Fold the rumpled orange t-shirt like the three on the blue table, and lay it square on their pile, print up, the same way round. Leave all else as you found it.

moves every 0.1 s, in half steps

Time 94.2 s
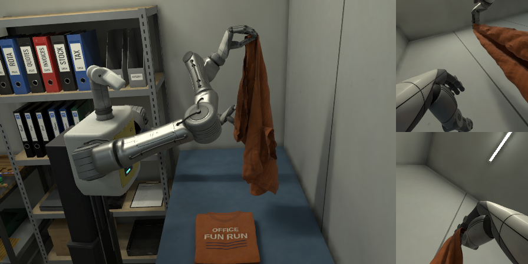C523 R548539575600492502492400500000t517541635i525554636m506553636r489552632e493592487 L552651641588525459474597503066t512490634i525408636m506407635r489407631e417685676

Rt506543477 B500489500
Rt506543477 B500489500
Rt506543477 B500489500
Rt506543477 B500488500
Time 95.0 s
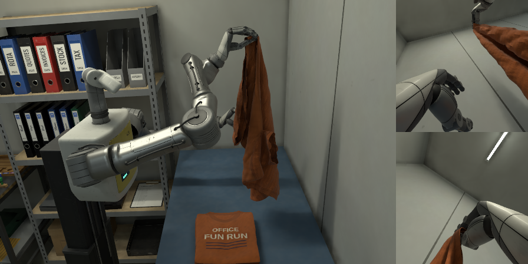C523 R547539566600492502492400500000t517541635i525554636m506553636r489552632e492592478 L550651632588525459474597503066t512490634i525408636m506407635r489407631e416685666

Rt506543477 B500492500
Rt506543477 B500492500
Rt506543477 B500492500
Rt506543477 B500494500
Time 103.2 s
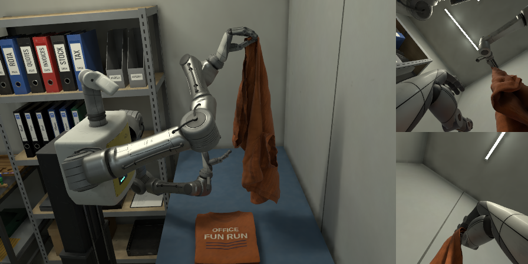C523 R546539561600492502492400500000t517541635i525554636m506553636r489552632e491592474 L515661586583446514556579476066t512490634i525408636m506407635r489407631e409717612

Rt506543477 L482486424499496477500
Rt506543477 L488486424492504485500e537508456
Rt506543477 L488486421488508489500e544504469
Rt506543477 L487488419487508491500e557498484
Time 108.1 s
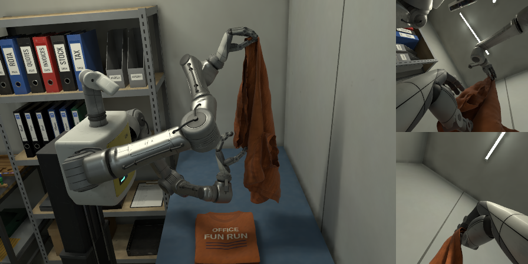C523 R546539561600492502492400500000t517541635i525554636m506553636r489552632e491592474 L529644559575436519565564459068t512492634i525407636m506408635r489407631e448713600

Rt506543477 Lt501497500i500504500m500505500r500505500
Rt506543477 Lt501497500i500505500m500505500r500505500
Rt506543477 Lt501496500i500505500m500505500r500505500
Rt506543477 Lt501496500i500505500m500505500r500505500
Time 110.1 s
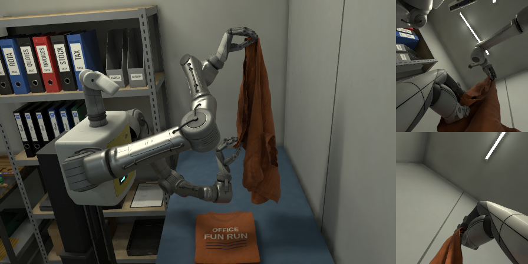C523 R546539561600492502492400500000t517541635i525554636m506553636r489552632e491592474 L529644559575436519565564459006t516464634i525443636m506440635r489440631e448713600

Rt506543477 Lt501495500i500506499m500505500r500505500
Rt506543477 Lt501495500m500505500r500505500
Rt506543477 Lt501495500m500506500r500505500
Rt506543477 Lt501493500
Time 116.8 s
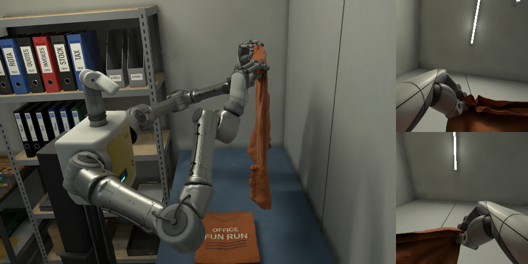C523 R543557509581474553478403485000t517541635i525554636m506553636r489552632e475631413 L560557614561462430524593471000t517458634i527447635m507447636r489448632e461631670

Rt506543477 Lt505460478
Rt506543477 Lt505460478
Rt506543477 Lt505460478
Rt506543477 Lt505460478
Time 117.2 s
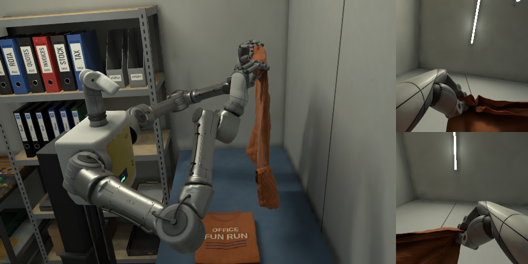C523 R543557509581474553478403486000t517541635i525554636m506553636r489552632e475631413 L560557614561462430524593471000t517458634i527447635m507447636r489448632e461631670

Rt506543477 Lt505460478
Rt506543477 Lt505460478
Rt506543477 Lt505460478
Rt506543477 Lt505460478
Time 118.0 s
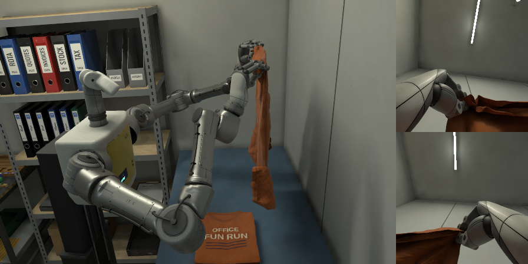C523 R543557509581474553478403486000t517541635i525554636m506553636r489552632e475631413 L560557614561462430524593471000t517458634i527447635m507447636r489448632e461631670

Rt506543477 Lt505460478
Rt506543477 Lt505460478
Rt506543477 Lt505460478
Rt506543477 Lt505460478
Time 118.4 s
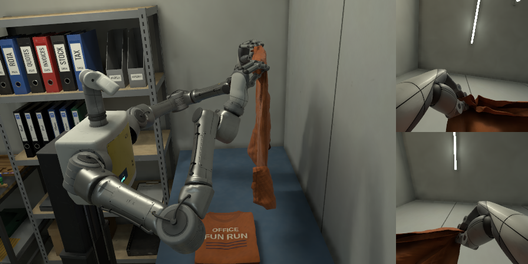C523 R543557509581474553478403486000t517541635i525554636m506553636r489552632e475631413 L560557614561462430524593471000t517458634i527447635m507447636r489448632e461631670

Rt506543477 Lt505460478
Rt506543477 Lt505460478
Rt506543477 Lt505460478
Rt506543477 Lt505460478
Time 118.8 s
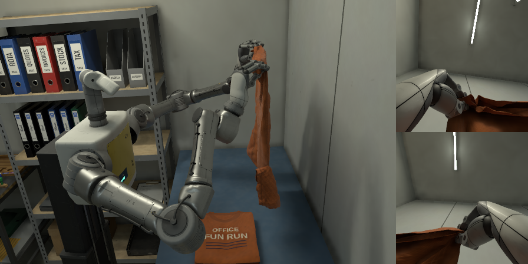C523 R543557509581474553478403486000t517541635i525554636m506553636r489552632e475631413 L560557614561462430524593471000t517458634i527447635m507447636r489448632e461631670

Rt506543477 Lt505460478
Rt506543477 Lt505460478
Rt506543477 Lt505460478
Rt506543477 Lt505460478
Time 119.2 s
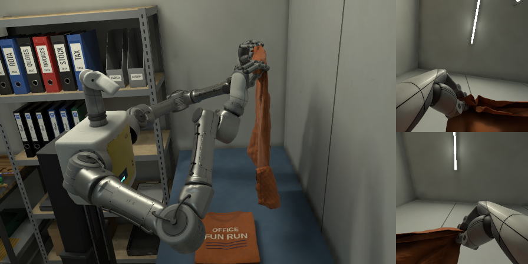C523 R543557509581474553478403486000t517541635i525554636m506553636r489552632e475631413 L560557614561462430524593471000t517458634i527447635m507447636r489448632e461631670

Rt506543477 Lt505460478
Rt506543477 Lt505460478
Rt506543477 Lt505460478
Rt506543477 Lt505460478
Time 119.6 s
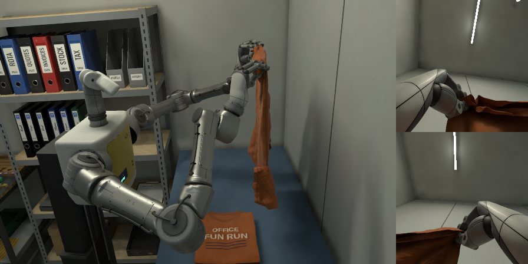C523 R543557509581474553478403486000t517541635i525554636m506553636r489552632e475631413 L560557614561462430524593471000t517458634i527447635m507447636r489448632e461631670

Rt506543477 Lt505460478
Rt506543477 Lt505460478
Rt506543477 Lt505460478
Rt506543477 Lt505460478
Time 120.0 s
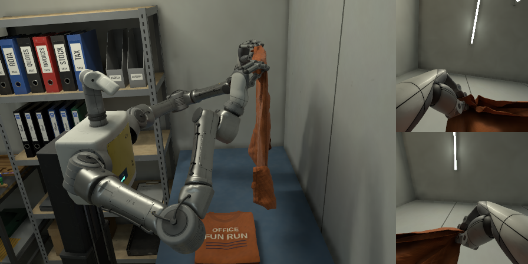C523 R543557509581474553478403486000t517541635i525554636m506553636r489552632e475631413 L560557614561462430524593471000t517458634i527447635m507447636r489448632e461631670

Rt506543477 Lt505460478
Rt506543477 Lt505460478
Rt506543477 Lt505460478
Rt506543477 Lt505460478
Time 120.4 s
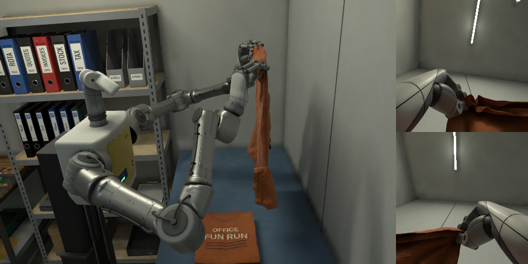C523 R543557509581474553478403486000t517541635i525554636m506553636r489552632e475631413 L560557614561462430524593471000t517458634i527447635m507447636r489448632e461631670

Rt506543477 Lt505460478
Rt506543477 Lt505460478
Rt506543477 Lt505460478
Rt506543477 Lt505460478
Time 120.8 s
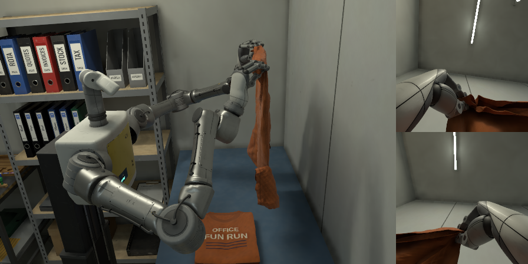C523 R543557509581474553478403486000t517541635i525554636m506553636r489552632e475631413 L560557614561462430524593471000t517458634i527447635m507447636r489448632e461631670

Rt506543477 Lt505460478
Rt506543477 Lt505460478
Rt506543477 Lt505460478
Rt506543477 Lt505460478e514518491
Rt506543477 L496496496t505460478e526556477
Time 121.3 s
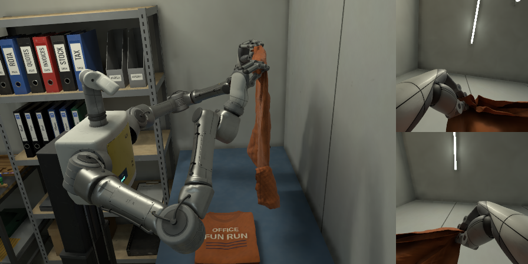C523 R543557509581474553478403486000t517541635i525554636m506553636r489552632e475631413 L560557614561463430524593472000t517458634i527447635m507447636r489448632e461632670

Rt506543477 Lt505460478e538580464
R497500497t506543477 Lt505460478e543584455
Rt506543477 Lt505460478e540574453
Rt506543477 Lt505460478e539564451
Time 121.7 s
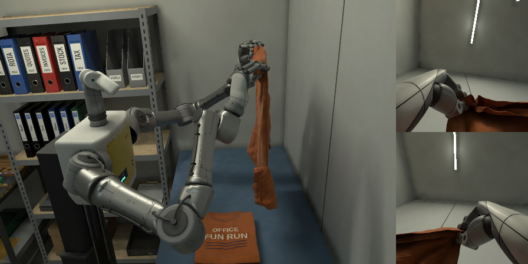C523 R543557509581474553479403486000t517541635i525554636m506553636r489552632e475632413 L560557614561463430524593472000t517458634i527447635m507447636r489448632e468648662

Rt506543477 Lt505460478e537552453
Rt506543477 L494498497500502497500t505460478e536542454
Rt506543477 Lt505460478e533532457
Rt506543477 Lt505460478
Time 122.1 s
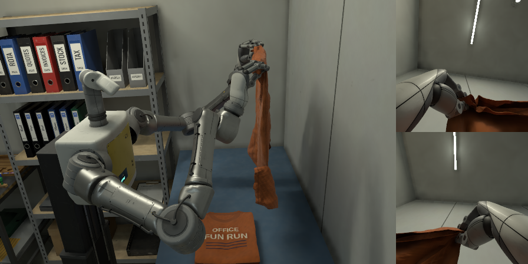C523 R543557509581474553478403486000t517541635i525554636m506553636r489552632e475632413 L560557614561462430525593472000t517458634i527447635m507447636r489448632e474658653

Rt506543477 Lt505460478e512508484
Rt506543477 Lt505460478
Rt506543477 Lt505460478
Rt506543477 L494496497500500500500t505460478
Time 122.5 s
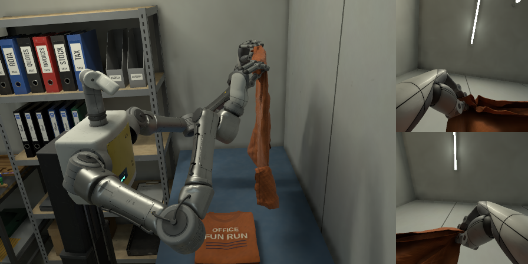C523 R543557509581474553478403486000t517541635i525554636m506553636r489552632e475632413 L560557614561462430525593471000t517458634i527447635m507447636r489448632e475659652

Rt506543477 Lt505460478
Rt506543477 Lt505460478 B500503500
Rt506543477 Lt505460478 B500514500
Rt506543477 Lt505460478 B500529500
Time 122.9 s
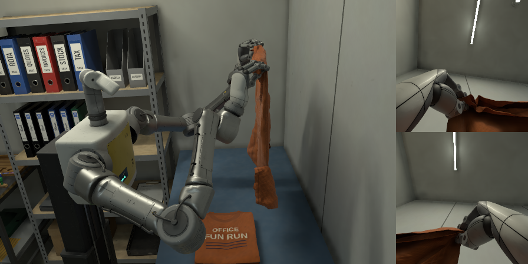C523 R543557510581474553478404485000t517541635i525554636m506553636r489552632e476632415 L560557614561463430525593472000t517458634i527447635m507447636r489448632e475659654

Rt506543477 Lt505460478 B500541500
Rt506543477 L500504521t505460478 B500545501
Rt506543477 Lt505460478 B500542501
Rt506543477 Lt505460478 B500532501
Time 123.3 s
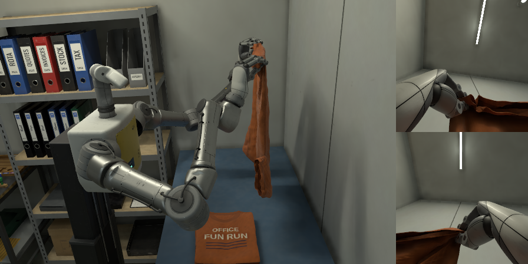C523 R547557533581475553479403486000t517541635i525554636m506553636r489552632e479631432 L563558638561462431525592471000t517458634i527447635m507447636r489448632e478659671

Rt506543477 Lt505460478 B500516500
Rt506543477 Lt505460478
Rt506543477 Lt505460478
Rt506543477 Lt505460478
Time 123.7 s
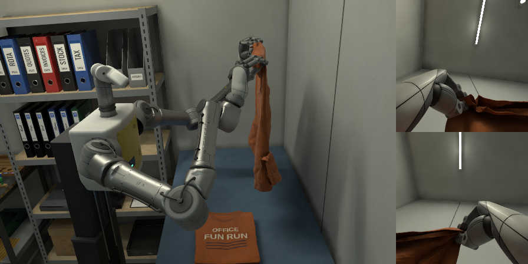C523 R546557529581474552478404485000t517541635i525554636m506553636r489552632e478632434 L563556634561463430525593472000t517458634i527447635m507447636r489448632e479659674

Rt506543477 Lt505460478
Rt506543477 Lt505460478
Rt506543477 Lt505460478
Rt506543477 Lt505460478
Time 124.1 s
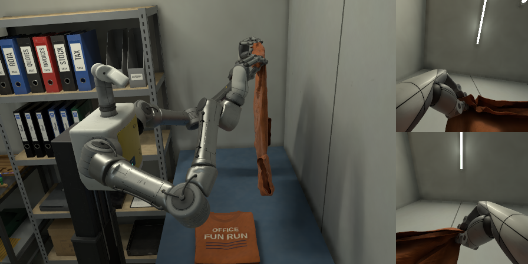C523 R547557534581474553479403486000t517541635i525554636m506553636r489552632e479631436 L563558638561462430525593471000t517458634i527447635m507447636r489448632e478659675

Rt506543477 Lt505460478
Rt506543477 Lt505460478
Rt506543477 Lt505460478
Rt506543477 Lt505460478
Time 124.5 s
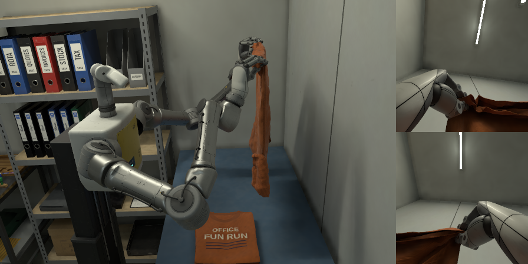C523 R547557532581474553478403485000t517541635i525554636m506553636r489552632e479632435 L563557636561462430525593472000t517458634i527447635m507447636r489448632e479659674

Rt506543477 Lt505460478
Rt506543477 Lt505460478
Rt506543477 Lt505460478
Rt506543477 Lt505460478
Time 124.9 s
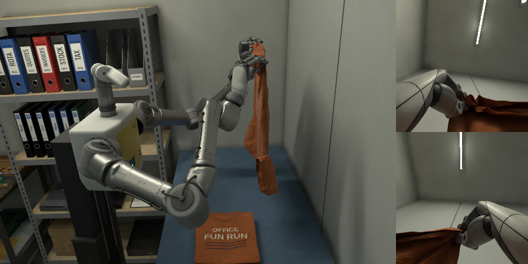C523 R547557532581474553478403485000t517541635i525554636m506553636r489552632e479632435 L563557637561462430525593471000t517458634i527447635m507447636r489448632e479659675

Rt506543477 Lt505460478
Rt506543477 Lt505460478
Rt506543477 Lt505460478
Rt506543477 Lt505460478
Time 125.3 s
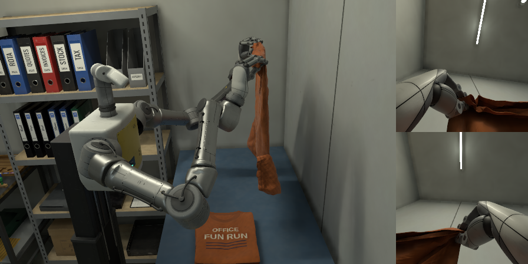C523 R547557532581474553478403485000t517541635i525554636m506553636r489552632e479632435 L563557637561462430525593471000t517458634i527447635m507447636r489448632e479659674

Rt506543477 Lt505460478
Rt506543477 Lt505460478
Rt506543477 Lt505460478
Rt506543477 Lt505460478
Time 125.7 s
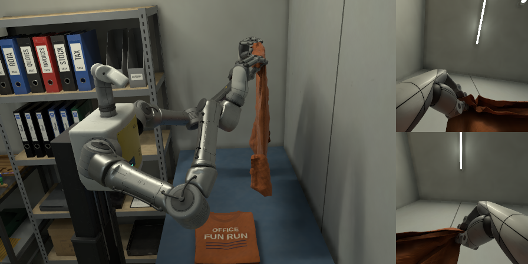C523 R547557532581474553478403485000t517541635i525554636m506553636r489552632e479632435 L563557637561462430525593472000t517458634i527447635m507447636r489448632e479659674

Rt506543477 Lt505460478
Rt506543477 Lt505460478
Rt506543477 Lt505460478
Rt506543477 Lt505460478
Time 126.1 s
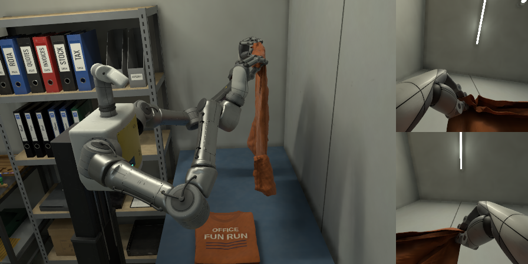C523 R547557532581474553478403485000t517541635i525554636m506553636r489552632e479632435 L563557637561462430525593471000t517458634i527447635m507447636r489448632e479659674

Rt506543477 Lt505460478
Rt506543477 Lt505460478
Rt506543477 Lt505460478
Rt506543477 Lt505460478
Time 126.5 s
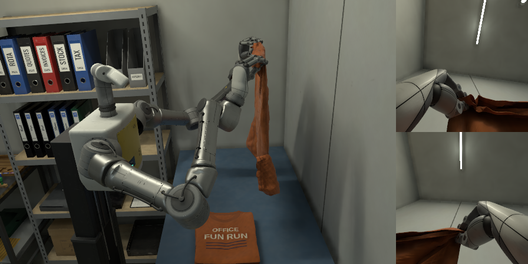C523 R547557532581474553478403485000t517541635i525554636m506553636r489552632e479632435 L563557637561462430525593472000t517458634i527447635m507447636r489448632e479659674

Rt506543477 Lt505460478
Rt506543477 Lt505460478
Rt506543477 Lt505460478
Rt506543477 Lt505460478
